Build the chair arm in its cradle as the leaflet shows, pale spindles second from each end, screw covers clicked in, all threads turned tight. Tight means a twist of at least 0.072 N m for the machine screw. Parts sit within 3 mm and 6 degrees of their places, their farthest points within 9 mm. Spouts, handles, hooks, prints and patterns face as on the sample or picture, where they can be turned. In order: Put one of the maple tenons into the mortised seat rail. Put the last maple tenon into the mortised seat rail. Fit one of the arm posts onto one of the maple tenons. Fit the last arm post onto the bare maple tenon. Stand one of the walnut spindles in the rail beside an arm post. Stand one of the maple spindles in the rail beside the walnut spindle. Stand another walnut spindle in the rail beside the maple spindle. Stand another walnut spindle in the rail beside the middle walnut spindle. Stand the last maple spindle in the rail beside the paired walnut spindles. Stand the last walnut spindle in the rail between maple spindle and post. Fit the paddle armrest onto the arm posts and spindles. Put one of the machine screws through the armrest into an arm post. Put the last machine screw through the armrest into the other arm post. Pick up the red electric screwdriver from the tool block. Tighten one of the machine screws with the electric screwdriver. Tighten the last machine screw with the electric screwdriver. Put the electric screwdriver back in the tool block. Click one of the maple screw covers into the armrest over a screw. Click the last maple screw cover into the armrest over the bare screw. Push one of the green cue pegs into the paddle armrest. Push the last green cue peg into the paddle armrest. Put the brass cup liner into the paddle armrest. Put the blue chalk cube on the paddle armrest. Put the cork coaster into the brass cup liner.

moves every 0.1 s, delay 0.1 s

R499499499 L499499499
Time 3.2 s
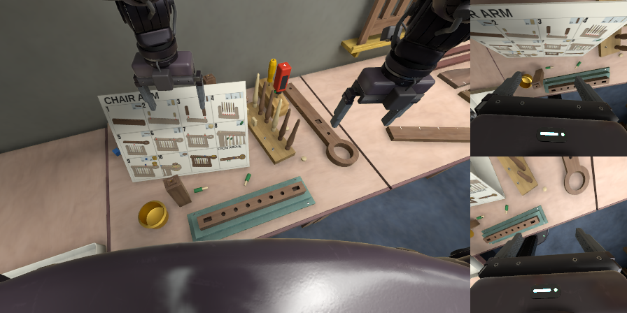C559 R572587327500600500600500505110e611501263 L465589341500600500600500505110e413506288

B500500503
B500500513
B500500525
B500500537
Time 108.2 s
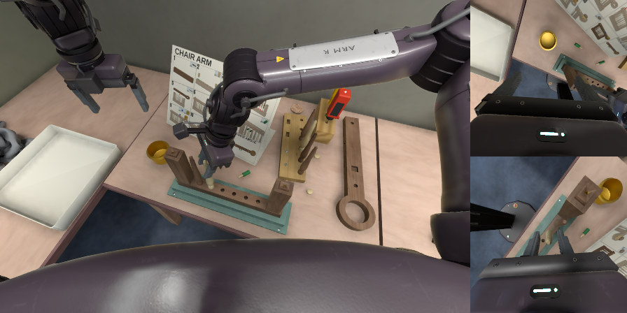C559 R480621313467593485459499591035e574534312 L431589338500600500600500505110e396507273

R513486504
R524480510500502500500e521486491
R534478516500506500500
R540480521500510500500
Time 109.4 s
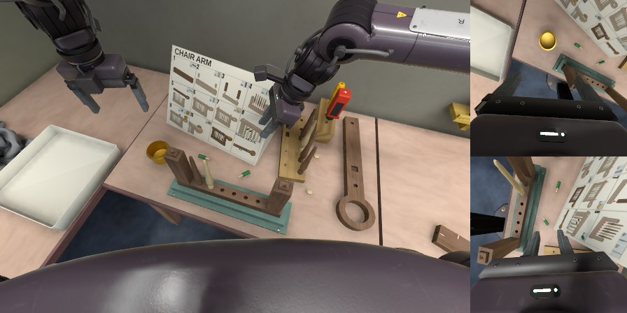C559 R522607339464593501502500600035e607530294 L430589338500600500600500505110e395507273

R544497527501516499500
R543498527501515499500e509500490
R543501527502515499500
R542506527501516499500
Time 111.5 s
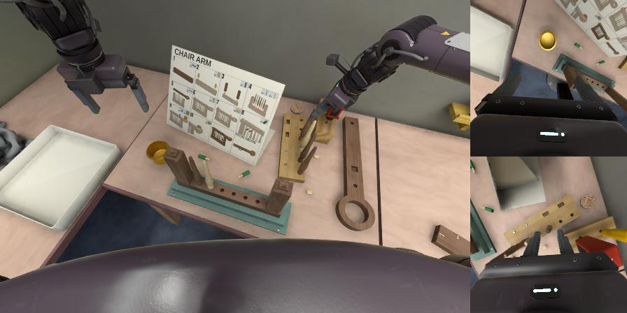C559 R570623370471593521558500581035e615539287 L430590338500600500600500505110e395507273

R492520503
R492523503
R494518504
R496509502
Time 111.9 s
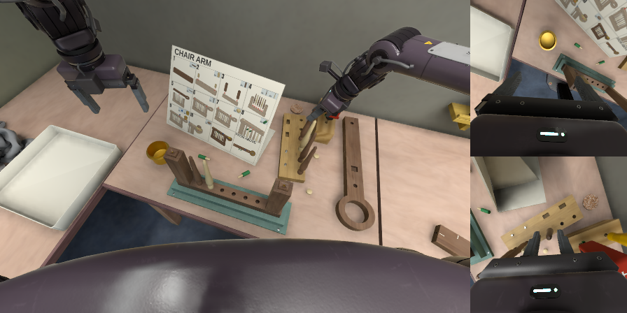C559 R567630371471593521558500581035e613542290 L430590338500600500600500505110e395507273

R498502499
hold
hold
hold
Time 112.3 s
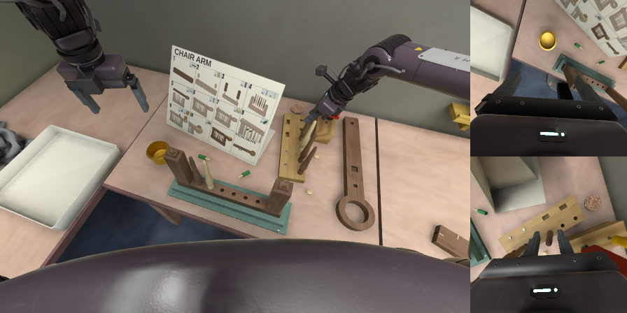C559 R566633372471593521558500581035e612543291 L430590338500600500600500505110e395507273

hold
R500499499500500500465
hold
hold
hold
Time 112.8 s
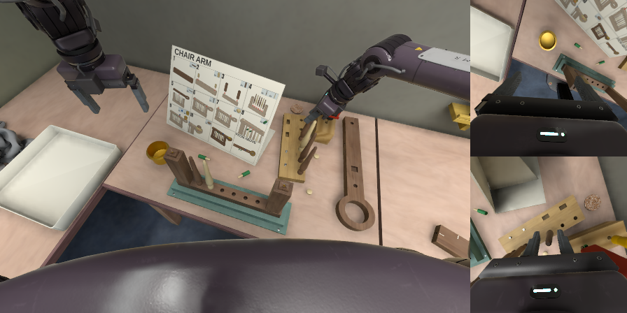C559 R566633372471593521558500581035e612543291 L430590338500600500600500505110e395507273

hold
hold
hold
hold
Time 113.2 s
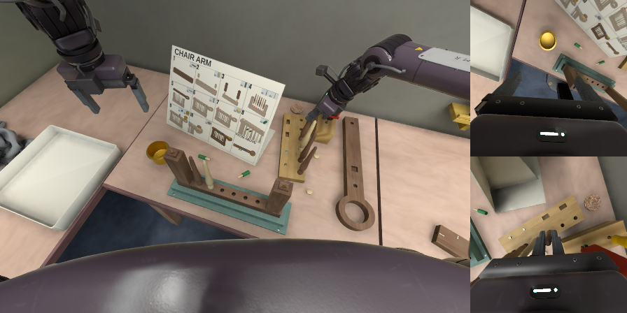C559 R566633372471593521558500581012e612543291 L430590338500600500600500505110e395507273

R500493499
R500483499
R495472496
R486465490500498500500
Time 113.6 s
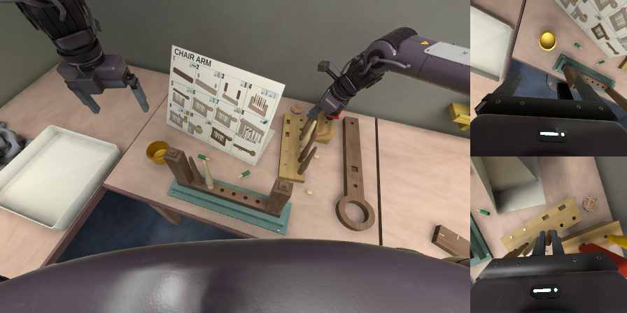C559 R566628372471593521558500581012e613542290 L430590338500600500600500505110e395507273

R476466483500496500500e500485497
R467473476500494500500
R461480471500493500500
R459484469500493500500
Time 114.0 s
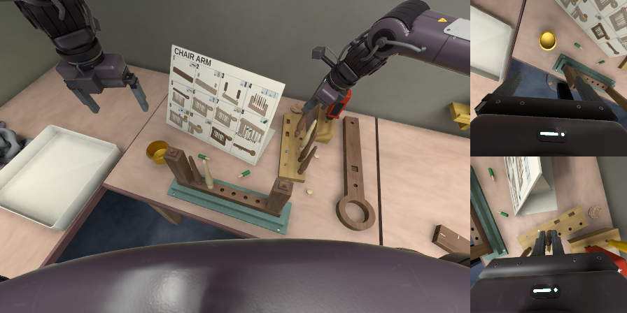C559 R555614364470593519553499585012e614536288 L430589338500600500600500505110e395507273

R459487468500492500500
R460489467499492501500e493493506
R460491467499492501500
R459491466500492500500
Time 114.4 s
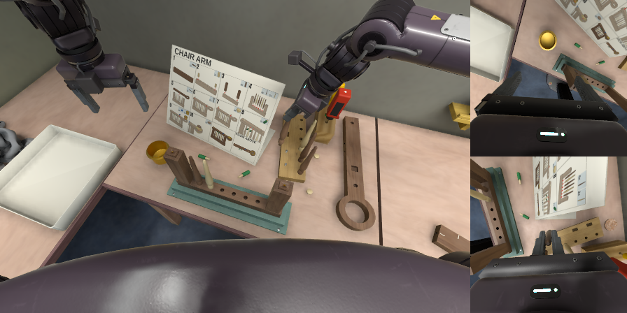C559 R537609350468593515542500591012e613534288 L430589338500600500600500505110e395507273

R460492465500492500500
R460492466500493500500
R460493466500493500500e484491514
R460493465500492501500
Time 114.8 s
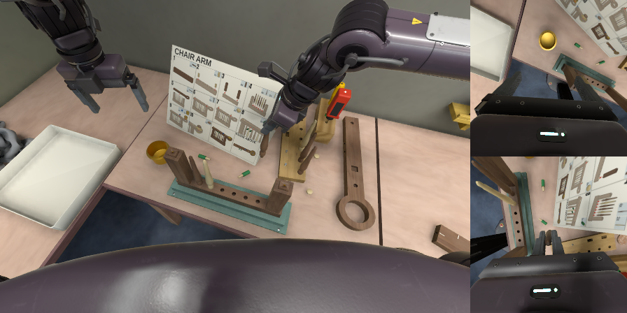C559 R519606335466593512532499595012e609531292 L430589338500600500600500505110e395507273

R461494465500492501500
R461496465499492500500
R461499466499492500500
R460504468500491500500e467497520
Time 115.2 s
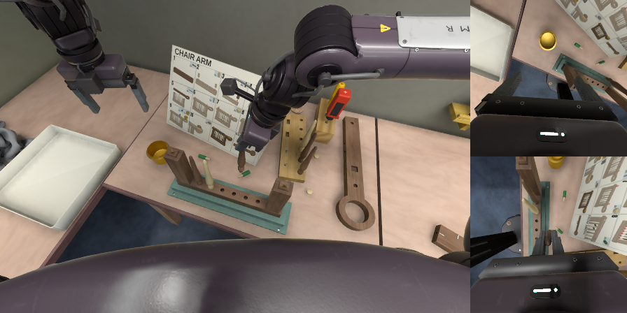C559 R501604320465593507520500598012e599528299 L430589339500600500600500505110e395507273

R467510475500492500500e470500517
R480516484500495501500e479505511
R491514492500498501500
R498506496
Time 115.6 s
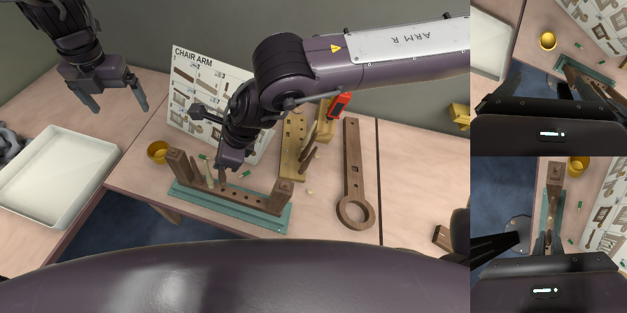C559 R489610311465593503510500599012e587528306 L431590339500600500600500505110e396507273

hold
hold
hold
hold
hold
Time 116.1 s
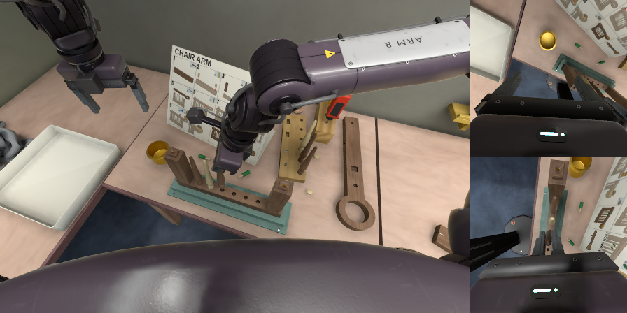C559 R489610310464593503510500599012e586529307 L431590338500600500600500505110e395507273

hold
R503500500
hold
hold
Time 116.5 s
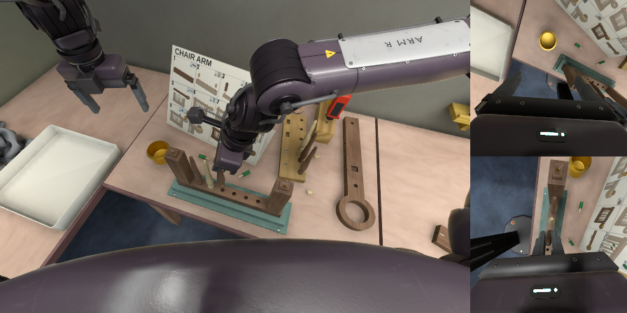C559 R489611311464593504510500599012e586529307 L431590339500600500600500505110e396507273

hold
R500507498
R500515498
R500515499
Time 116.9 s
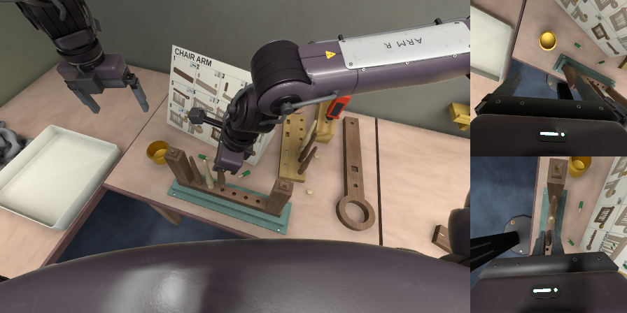C559 R489612311464593503510500599012e586530307 L431590339500600500600500505110e396507273

R501511499
R501509499
R501508499
hold
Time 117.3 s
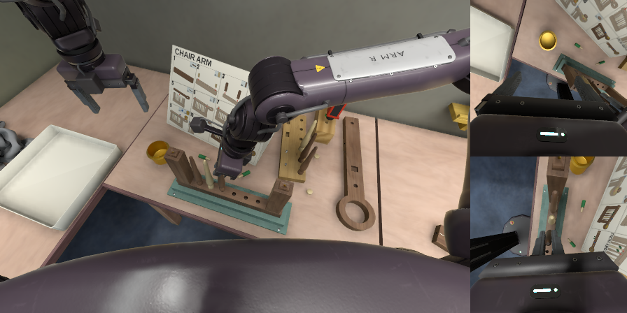C559 R489617311464593503510500599012e585533308 L431590339500600500600500505110e396507273

R502506499
R502506499500500500500
hold
hold
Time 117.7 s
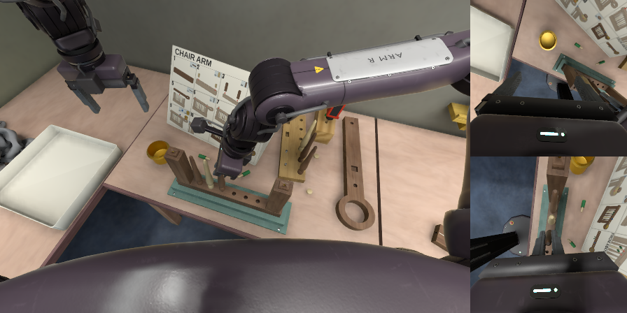C559 R489618311464593504510500599012e586534309 L430590339500600500600500505110e396507274

R501511499
R501517499
R501519498
R501518498
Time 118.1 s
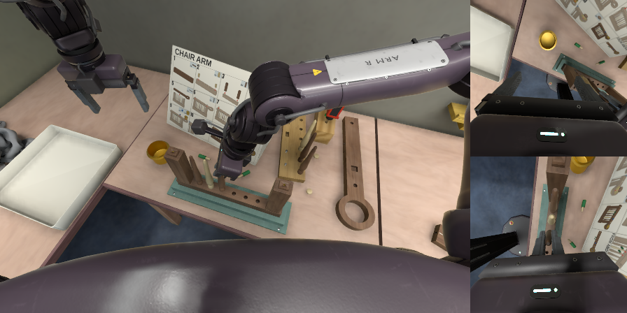C559 R489620311464593504510500599012e585535309 L430590339500600500600500505110e396507274

R502515499
R503514499
R503511499
R502508499
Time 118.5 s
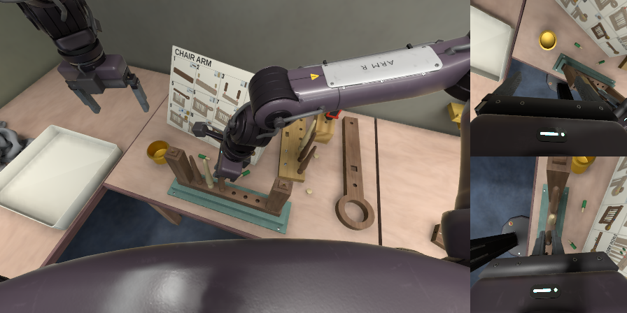C559 R488621312463593504510499600012e585536310 L430590339500600500600500505110e395507275

R502507499
hold
R503507498
hold
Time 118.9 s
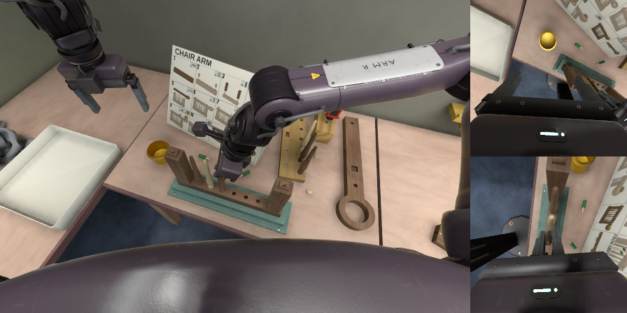C559 R489621311463593504510500600012e586536309 L430590339500600500600500505110e396507274

R503506498
R502503498
R502499498e498494500
R502498498e498495500
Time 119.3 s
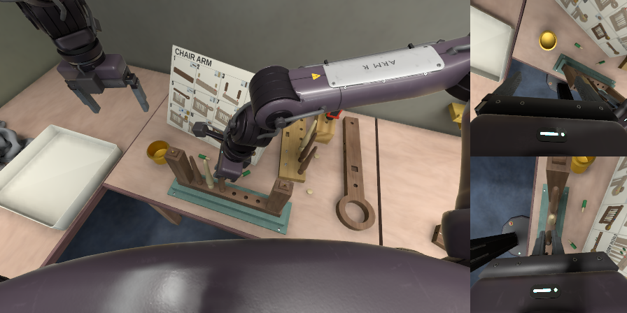C559 R489621311463593504510500599012e586536309 L431590339500600500600500505110e396507274

hold
R502498498
hold
R502498499500500500523
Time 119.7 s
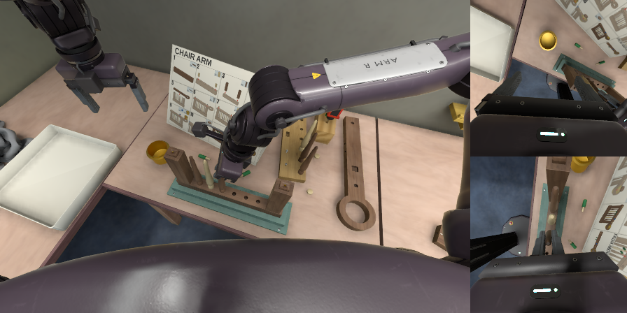C559 R489620310464593504510500599012e585535308 L431589338500600500600500505110e396507273

hold
hold
hold
hold
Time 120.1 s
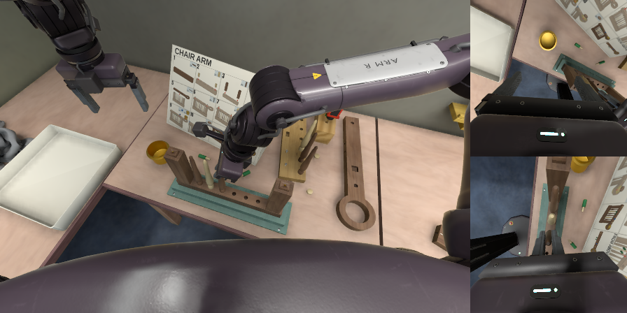C559 R489620311463593504510500599015e586535308 L431589338500600500600500505110e396507273

hold
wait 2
R502499498
R510491497
R519482498
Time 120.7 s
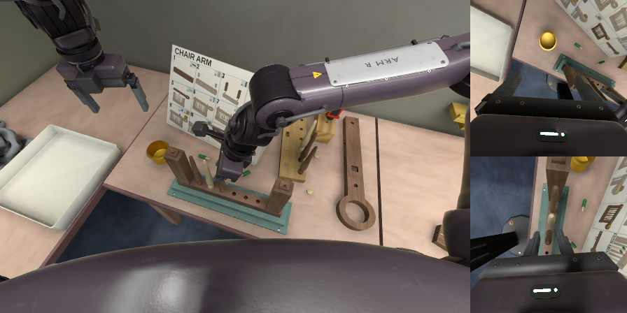C559 R489620311464593504510500599035e586534308 L431589339500600500600500505110e396507273

R530477503500503500500
R540477509500505500500
R544482515500507500500e539494472
R546489520500509500500
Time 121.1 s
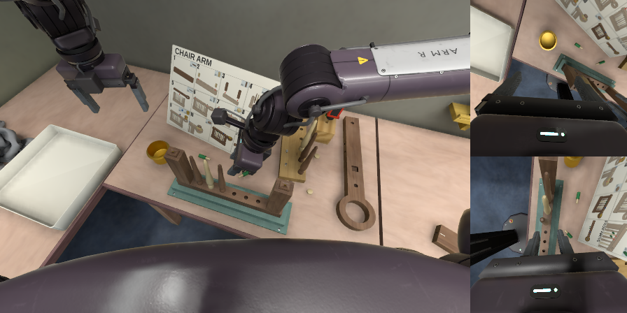C559 R501611313464593505514500599035e599531301 L431589338500600500600500505110e396507273

R546496522500510500500
R546502522499510499500
R546503522500510499500
R546502522500510499500
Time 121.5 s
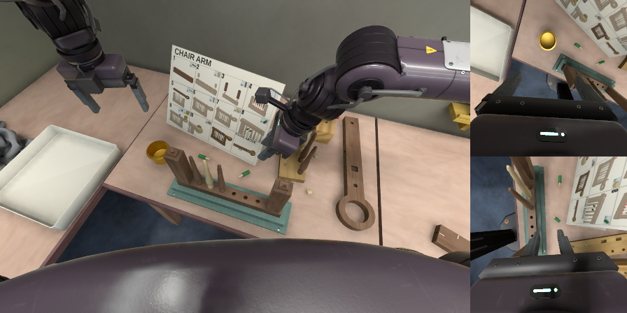C559 R521609323465593510528500596035e614533288 L430589339500600500600500505110e395507274

R546501521500510500500e518505475
R546500521500510500500
R545504521500510499500
R544511521500510499500
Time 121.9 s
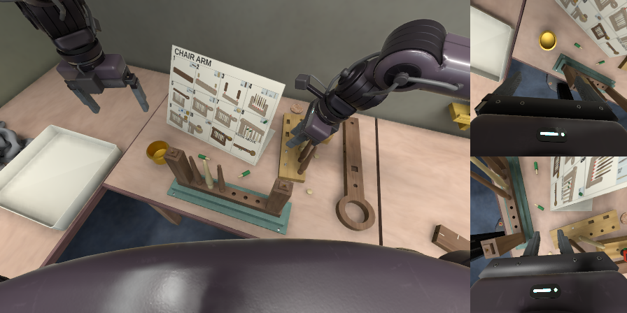C559 R542610333467593515543501590035e622536276 L430589339500600500600500505110e395507273

R541519520501509500500
R536525517501508500500
R527524512500507499500
R518518508500505499500
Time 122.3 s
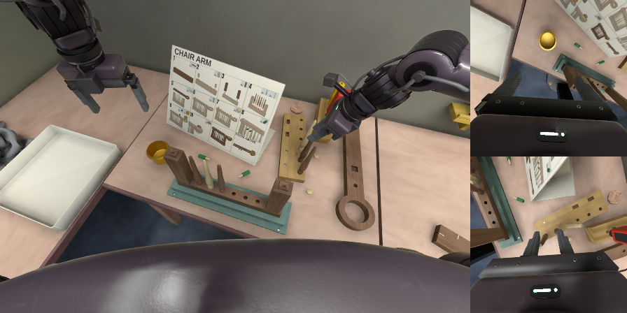C559 R560618342469593520555500584035e626541270 L430589339500600500600500505110e395507273

R509509504
hold
hold
R499499498
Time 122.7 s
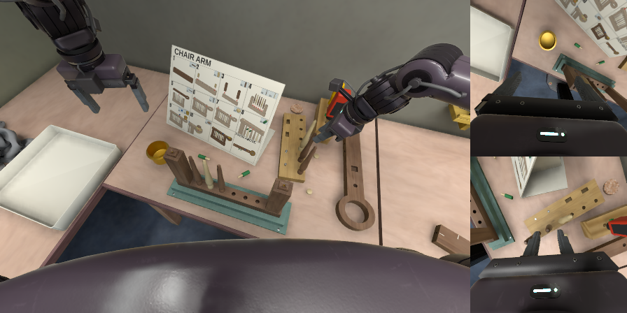C559 R565623345471593521558500581035e626543269 L430589339500600500600500505110e395507273

hold
hold
R499499499
R498499499
R498499498
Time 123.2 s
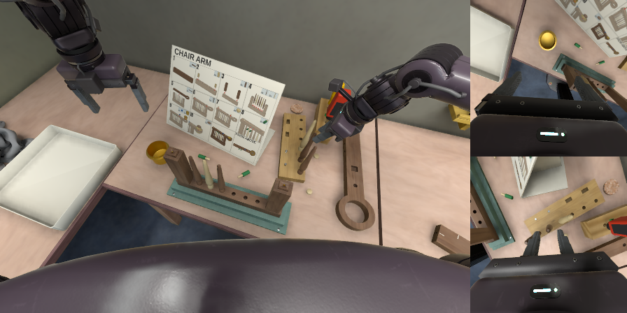C559 R565623344471593521558500581035e626543269 L430589339500600500600500505110e395507273

hold
hold
hold
R497510502
R494520505e494500514
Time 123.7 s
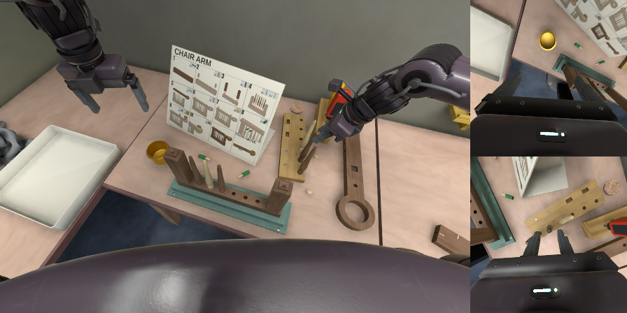C559 R565623344471593521558500581035e626543269 L430589339500600500600500505110e395507273

R493522505e492500516
R493518504
R496510501
R498502499
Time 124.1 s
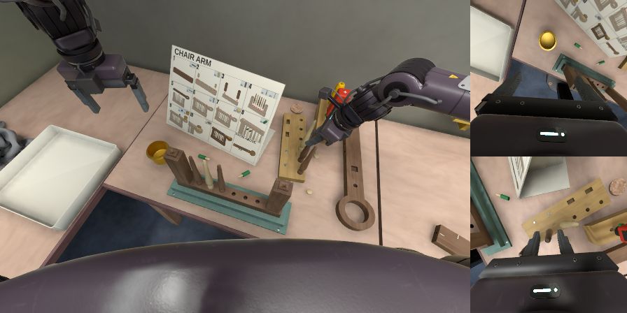C559 R562632347471594520558500581035e624543274 L430590339500600500600500505110e395507273

hold
R500499498
R500499499500500500465
hold
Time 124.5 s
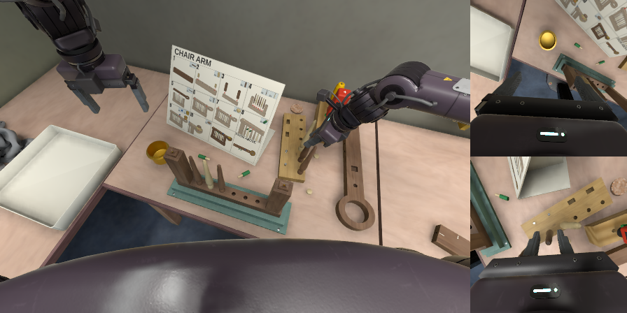C559 R562633347471593521558500581035e624544275 L430589339500600500600500505110e395507273

hold
hold
hold
hold
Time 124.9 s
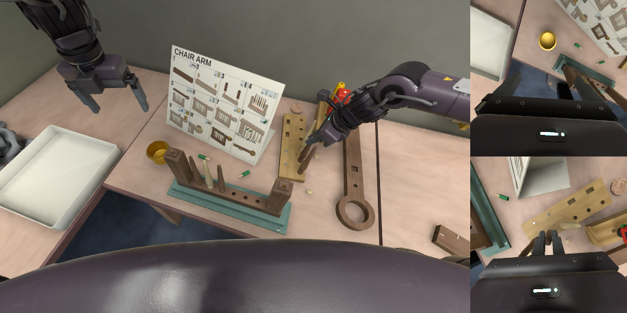C559 R562633347471593521558500581012e624544275 L430590339500600500600500505110e395507273

R500497498
R500488499
R498477498
R491468494500497500500
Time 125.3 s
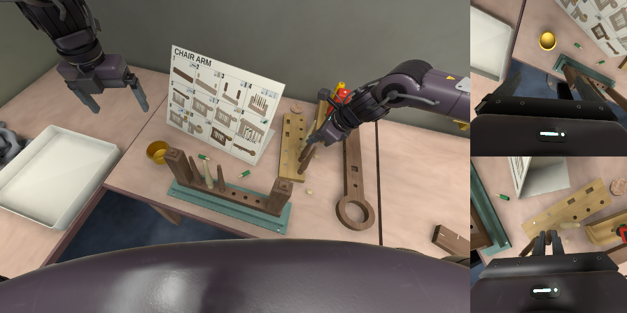C559 R562631347471593521558500581012e624543274 L430589338500600500600500505110e395507273

R483464489500494500500
R472468482500490500500
R462475476500487500500e494489510
R457482474500485500500e489488516
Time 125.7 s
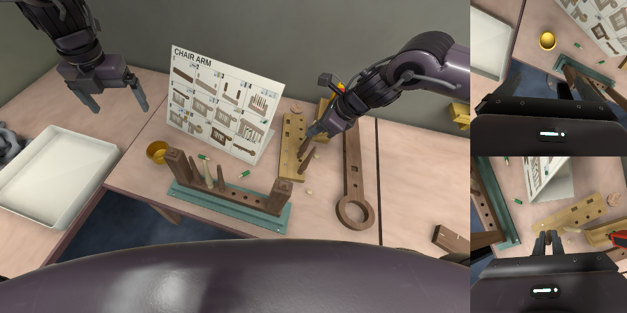C559 R555617342469593518551500586012e624540274 L430589339500600500600500505110e395507273

R456487472500483500500e488489518
R456490471500483500500e486491520
R456490471500484501500e484490521
R456489471500485501500
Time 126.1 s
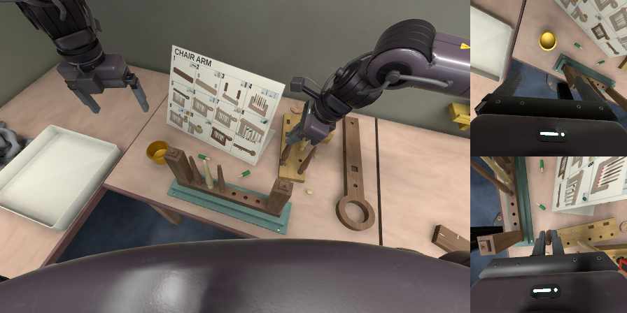C559 R536610330466594511528499596012e620535280 L430590339500600500600500505110e395507273

R457489471500486500500
R457490470500486500500
R457492471500486501500
R457497473500485501500e467491526
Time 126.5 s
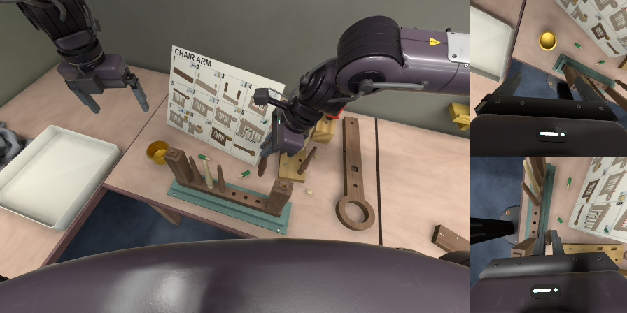C559 R517606318465593503506499600012e610531291 L430590339500600500600500505110e395507274

R460503476500486500500e465492526
R471511483500489500500
R484515490500494501500
R495510496500497501500
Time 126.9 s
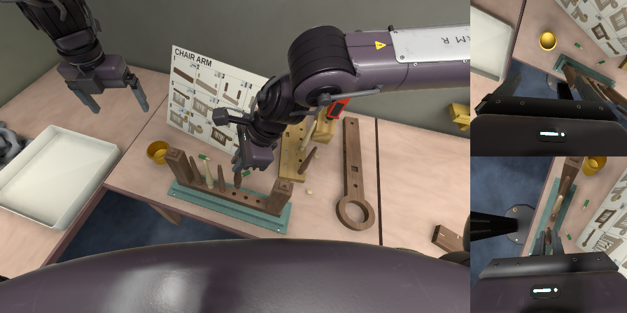C559 R500608308465594495486500599012e597528301 L431590339500600500600500505110e396507274

R501503499
hold
hold
hold
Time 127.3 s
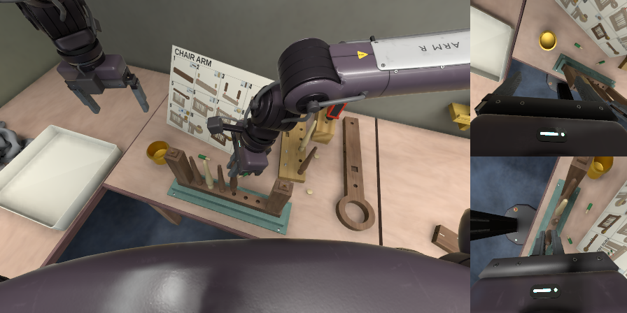C559 R498611307464593494483500599012e595530302 L430590338500600500600500505110e395507273

hold
hold
hold
hold
R502499499
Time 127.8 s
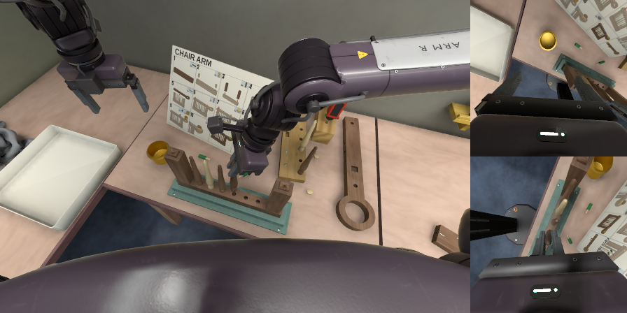C559 R498611307464593494483500599012e596530302 L431590339500600500600500505110e396507273

hold
R501500499
hold
R500501499
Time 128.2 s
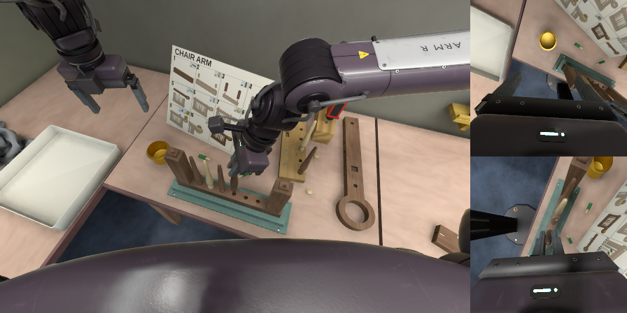C559 R499611307464593494483500599012e596530302 L430590339500600500600500505110e395507273

R500507499
R500514498499500500500
R500515498
R501512499
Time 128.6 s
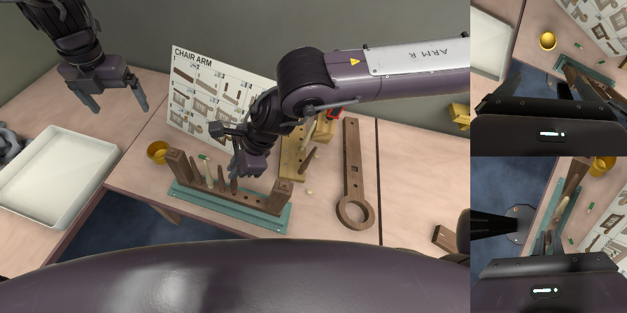C559 R498615307464593493483501599012e595532303 L430590339500600500600500505110e396507273

R501510499
R501509498
R501507498
hold
